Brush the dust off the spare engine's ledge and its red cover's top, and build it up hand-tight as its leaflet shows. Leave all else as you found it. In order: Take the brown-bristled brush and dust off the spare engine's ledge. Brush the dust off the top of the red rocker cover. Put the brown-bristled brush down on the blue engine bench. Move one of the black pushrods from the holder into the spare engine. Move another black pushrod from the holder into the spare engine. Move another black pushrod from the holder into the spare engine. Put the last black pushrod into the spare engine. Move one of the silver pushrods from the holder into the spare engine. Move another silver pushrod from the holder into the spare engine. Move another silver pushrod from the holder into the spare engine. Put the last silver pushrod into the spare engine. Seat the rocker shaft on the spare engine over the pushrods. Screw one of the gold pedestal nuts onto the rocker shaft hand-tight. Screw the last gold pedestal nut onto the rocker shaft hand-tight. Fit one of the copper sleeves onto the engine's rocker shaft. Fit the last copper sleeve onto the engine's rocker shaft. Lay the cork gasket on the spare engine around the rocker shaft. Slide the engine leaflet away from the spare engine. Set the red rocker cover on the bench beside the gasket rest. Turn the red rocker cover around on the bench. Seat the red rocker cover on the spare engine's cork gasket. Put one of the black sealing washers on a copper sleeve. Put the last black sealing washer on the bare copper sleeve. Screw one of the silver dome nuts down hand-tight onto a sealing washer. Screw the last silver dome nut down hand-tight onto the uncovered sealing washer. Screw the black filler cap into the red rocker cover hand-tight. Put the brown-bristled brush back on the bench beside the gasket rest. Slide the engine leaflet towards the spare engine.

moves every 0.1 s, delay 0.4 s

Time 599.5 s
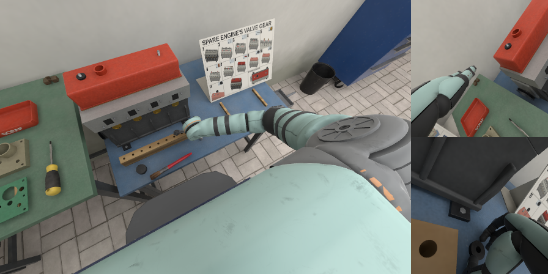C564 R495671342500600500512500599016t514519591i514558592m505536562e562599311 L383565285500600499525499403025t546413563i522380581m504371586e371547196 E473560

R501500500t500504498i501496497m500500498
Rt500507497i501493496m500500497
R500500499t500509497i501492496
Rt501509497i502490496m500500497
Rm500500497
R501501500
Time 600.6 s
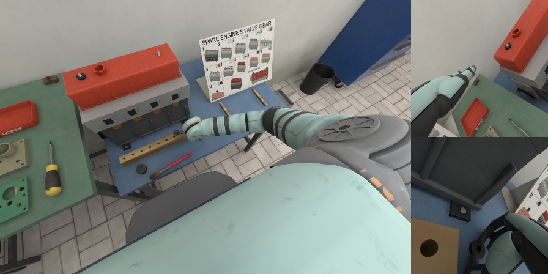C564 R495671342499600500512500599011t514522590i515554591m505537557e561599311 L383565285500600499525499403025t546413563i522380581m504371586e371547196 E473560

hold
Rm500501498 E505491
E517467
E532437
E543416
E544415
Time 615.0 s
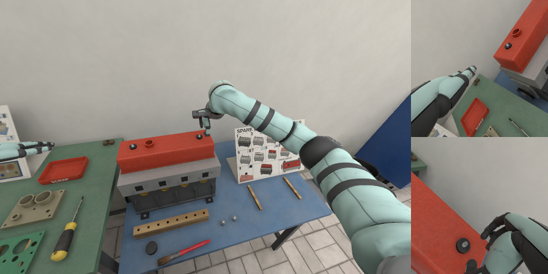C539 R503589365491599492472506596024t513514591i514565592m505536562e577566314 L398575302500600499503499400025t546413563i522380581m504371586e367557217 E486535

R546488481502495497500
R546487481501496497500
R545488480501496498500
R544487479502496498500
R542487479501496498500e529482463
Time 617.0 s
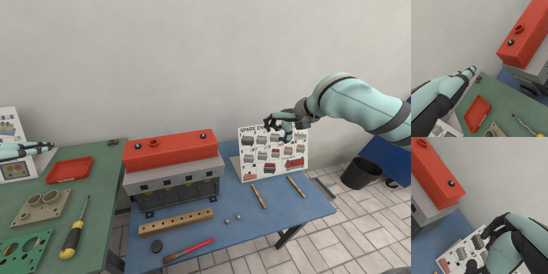C539 R555575341499600500457500590024t513514591i514565592m505536562e621550277 L396574302499600499503499400025t546413563i522380581m504371586e363557217 E486535

B500538502
B501525502
B500512501
hold
hold
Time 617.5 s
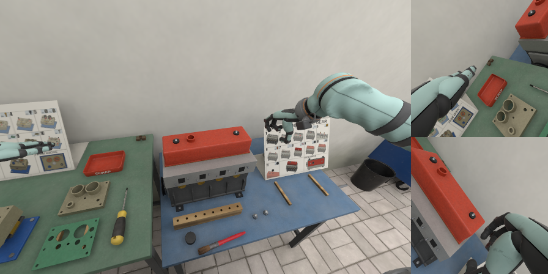C539 R557575341500600500457500590024t513514591i514565592m505536562e626550277 L398575303500600500503499400025t546413563i522380581m504371586e369557218 E486535

hold
hold
hold
hold
hold
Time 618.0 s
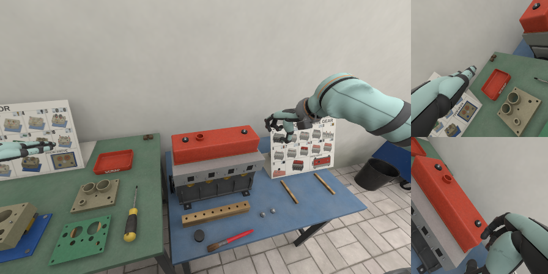C539 R557575342500600500457500590024t513514591i514565592m505536562e625550277 L398574303499600499503499400025t546413563i522380581m504371586e367557218 E486535

hold
hold
R500503499e501483496 L501503499e499475491
R499509499e501473492 L500510499e500459485
R501510499e500481493 L499510498e503469488
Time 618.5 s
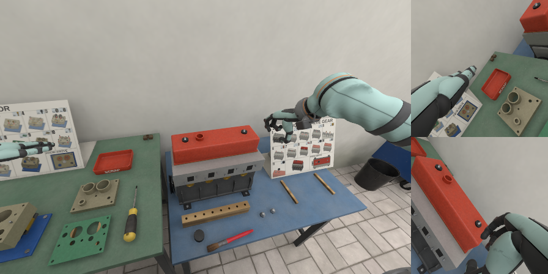C539 R557575341500600500457500590024t513514591i514565592m505536562e625550277 L398575303500600499503499400025t546413563i522380581m504371586e367557218 E486535

R501505499e499489495 L499505498e503481492
R501499499e499493497 L500499499e502488496
hold
hold
hold
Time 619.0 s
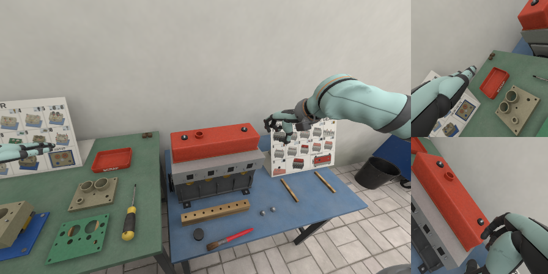C540 R557575340500600500457500590024t513514591i514565592m505536562e625539274 L398575302499600499503499400025t546413563i522380581m504371586e367542213 E486535

hold
R500499499 E490506
E466519
E433536
E404551
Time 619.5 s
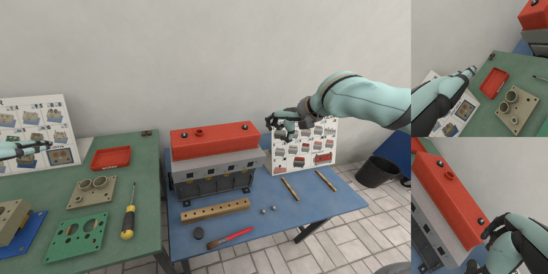C540 R557574340500600500457500590024t513514591i514565592m505536562e625536272 L398574301500600499503499400025t546413563i522380581m504371586e368537211 E486535

E389559
E393557
E415546
E448528
hold
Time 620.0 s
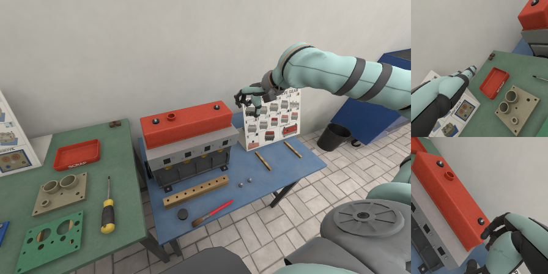C547 R528571351500600500437500578024t513514591i514565592m505536562e610533301 L383571277500600499526499403025t546413563i522380581m504371586e375534182 E472542

hold
hold
hold
hold
hold
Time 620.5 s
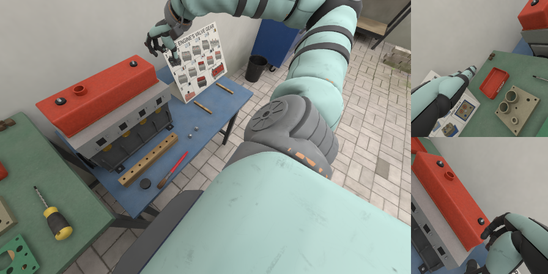C558 R474567356500600500411500545024t513514591i514565592m505536562e569528343 L372567228500600499563499423025t546413563i522380581m504371586e403530138 E448555

hold
Rt500498504i499503505
Rt501492510i498511511
Rt501483513i499520512
Rt501479509i501518508
hold
Rt499492499i501505499
Rt499496499i500502499
hold
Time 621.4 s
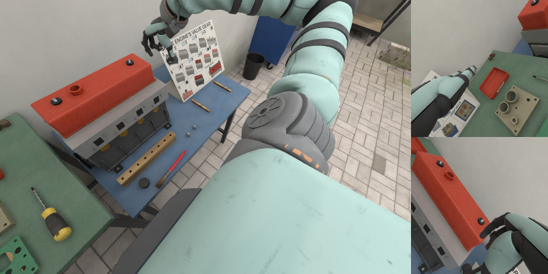C559 R473567355500600500410500544038t514506600i512576603m505536562e568528344 L372567227500600499564499423025t546413563i522380581m504371586e404530137 E448556

hold
hold
hold
R503512499t500503501i500497500
R505527499500499500500t500509501i500491500
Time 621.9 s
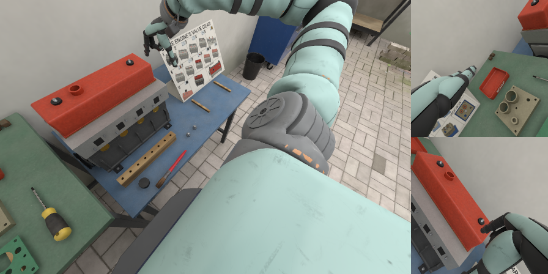C559 R473567355500600500410500544060t513489603i513586605m505536562e568528344 L372567227500600499564499423025t546413563i522380581m504371586e404530137 E448556

R507538498500498500500t500512501i500489500
R509545498500498500500t500512500
R512548497500497500500t499512500i499492499
R513548496t499512500i499489500
R515547496500498500500t500513500i500489500
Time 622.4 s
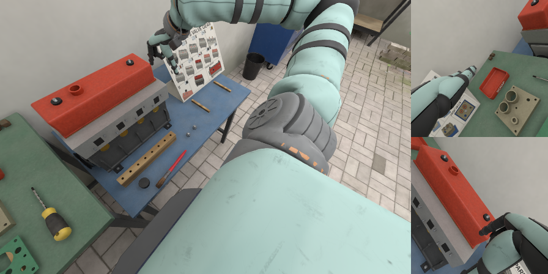C559 R474575355500600500410500544051t513494604i513578606m505536562e569529344 L372567227500600499564499423025t546413563i522380581m504371586e404530137 E448556

R516547496500497501500t500504500i500497500
R516547496t500499500i500498500
R516547497500498500500t500502500i500498500
R515548497
R513548497501498500500t500505500
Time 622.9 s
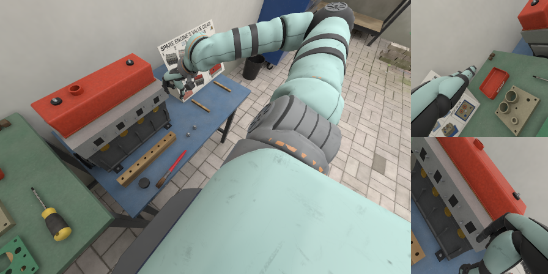C559 R481603354500600500408500539025t513513604i512564606m505536562e572535343 L372567227500600499564499423025t546413563i522380581m504371586e404530137 E448556

R510548497501497500500i500496500
R508548497500497500500t500507499i501492498m500500498
R506548497500498500500t500501500i500501500m499500500
R505546497501498500500i500503500
R504536497m500500501
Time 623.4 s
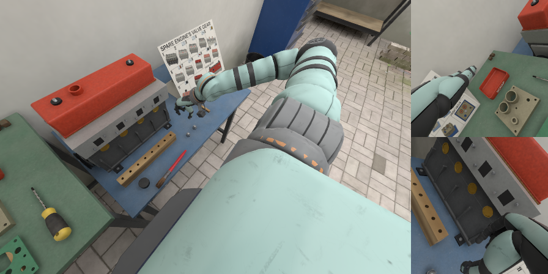C559 R488631352499600500406500535021t513515605i513562605m505536562e576552341 L372567227500600499564499423025t546413563i522380581m504371586e404530137 E448556

R503524498500499500500t500499500
R502511499
R501502499
hold
hold
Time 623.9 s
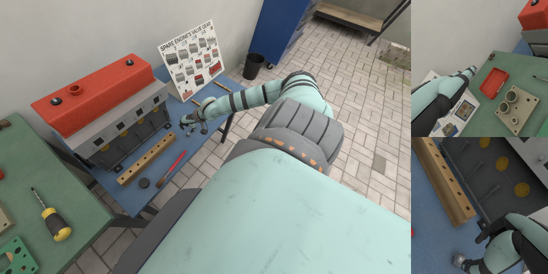C559 R491655351500600500405500531019t513517604i513561605m505536562e575571337 L372567227500600499564499423025t546413563i522380581m504371586e404530137 E448556

E503499
E519491
E547477
E581461
E608447
E621441
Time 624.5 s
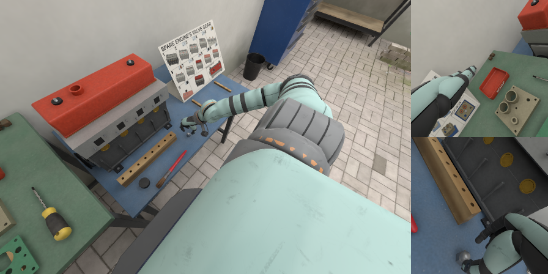C558 R492657351500600500405500532020t513517604i513562605m505536562e576573336 L372567228500600499563499423025t546413563i522380581m504371586e403530138 E448556

E617443
E596454
E562470
hold
hold
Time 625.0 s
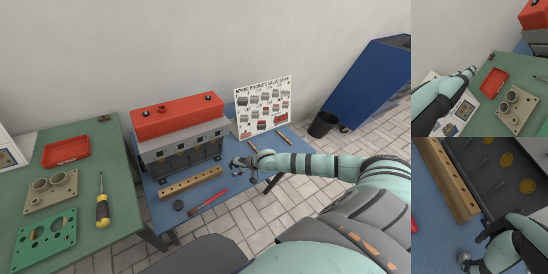C546 R551662336499600500432500573020t513517604i513562605m505536562e617578283 L387572285500600499519499402025t546413563i522380581m504371586e372535191 E477542

hold
hold
hold
hold
R501509500
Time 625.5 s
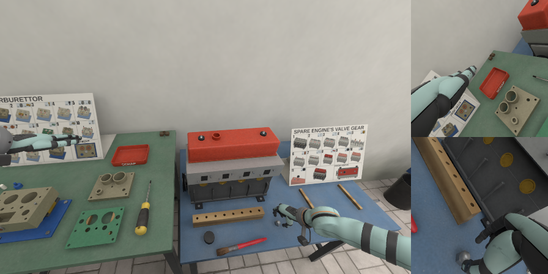C539 R580665316499600500454500589020t513517604i513562605m505536562e629581247 L408575312500600499491499400025t546413563i522380581m504371586e367538226 E493534

R502518500500500499500
R502517500
R501513499
R501506499
hold
R500499499
Rt500503500i500498500
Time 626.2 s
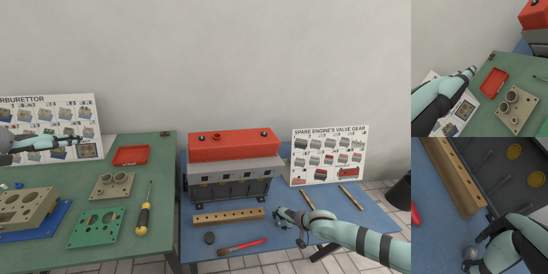C539 R580671316500600500454500589020t513517604i513562605m505536562e627585248 L408575312500600499491499400025t546413563i522380581m504371586e367538226 E493534

Rt500508500i500492500
Rt500505500i500494500
Rt500505499i500495499m500500499
Rt501510498i501490498m500500497
Rt501513496i502488496
Rt501512497m500500497
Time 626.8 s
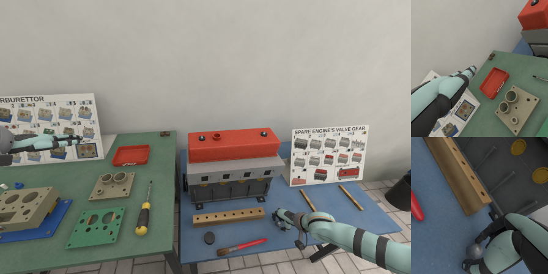C539 R581673316500600500454500589016t513519604i513560605m505536562e626587247 L408575312500600499491499400025t546413563i522380581m504371586e367538226 E493534

Ri502489497m500500497
R500496499i501489497
R500485500t501511497m500500497
R499471500t501512497
R495460502500497500500
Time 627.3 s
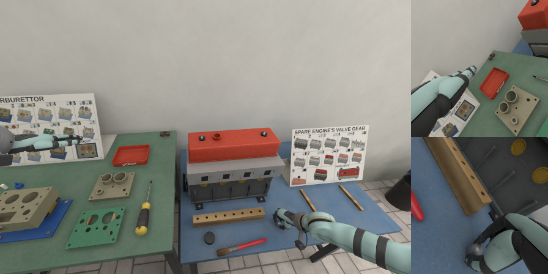C539 R581673316500600500454500589007t513526604i514553605m505536559e626587247 L408575312500600499491499400025t546413563i522380581m504371586e367538226 E493534

R489453505500493500500m500500498
R485451508500490500500
R482451509500487500500
R479451511500485501500m500501498
R478452513500485501500
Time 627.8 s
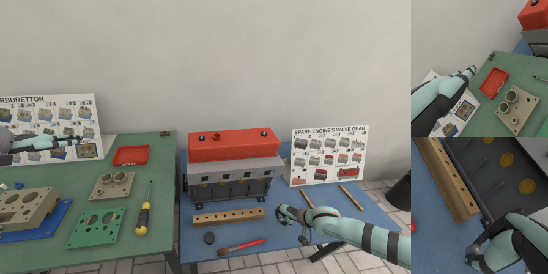C539 R580662317501600500453500588007t513526604i513553605m505536556e630579248 L408575312500600499491499400025t546413563i522380581m504371586e367538226 E493534

R476453514500486500500
R475455514499486500500
R473456516499485501500
R471457517500485501500
R470459518500485500500
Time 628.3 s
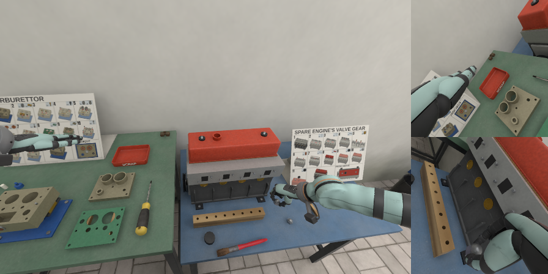C539 R570636323501600501433500574007t513526604i513553605m506537553e631559259 L408575312499600499491499400025t546413563i522380581m504371586e367538226 E493534

R468462519500485500500
R466464519500486501500
R464465517500486501500
R462467516500486500500
R460470516501486500500
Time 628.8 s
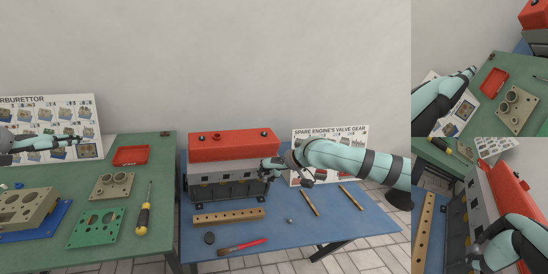C539 R554613332501600500415501553007t513526604i513553605m506537553e626555271 L408575312499600499491499400025t546413563i522380581m504371586e367538226 E493534

R458473515501486500500
R456476515500486500500
R455481517501486500500
R455485520501487501500
R457491524501487501500
